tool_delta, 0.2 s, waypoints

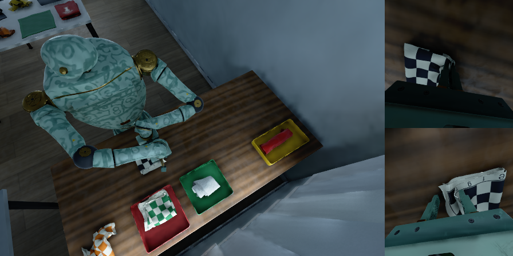R -183 977 260, -12 99 5, -87 -8 -49, 48. L -250 967 339, -5 100 -8, 86 9 50, 4. Base. Camera 1005, 0 91 42, 100 0 0

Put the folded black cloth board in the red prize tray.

R495501506 L500500500500500500496 B500500500
